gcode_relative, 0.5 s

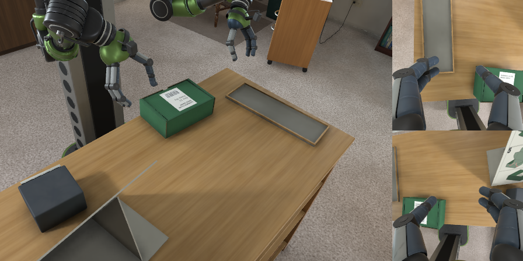R 519 -230 261, 47 14 -87, 6 -99 -12, 80, tips 0 -49 145, 12 48 146, -12 48 147. L 520 230 200, 47 -14 -87, -7 -99 12, 70, tips 0 44 145, 12 -43 147, -12 -43 147. Base. Camera 1033 -637 746, -45 58 -68, 73 68 9

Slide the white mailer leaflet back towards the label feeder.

M2
